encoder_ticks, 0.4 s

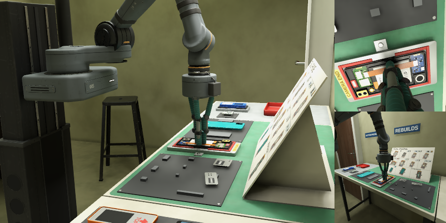R joints -36 51 40 121 -6 22 40, 496 10 27, 1 0 -100, -86 -50 0, 7. Torso joints 807. Base. Camera 781 -1026 358, -34 91 -22, 94 34 -3
1633,2631,2501,3423,1979,2299,2501,7,807,0,0,2048

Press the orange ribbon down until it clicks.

1637,2630,2503,3425,1992,2298,2486,8,806,0,0,2048
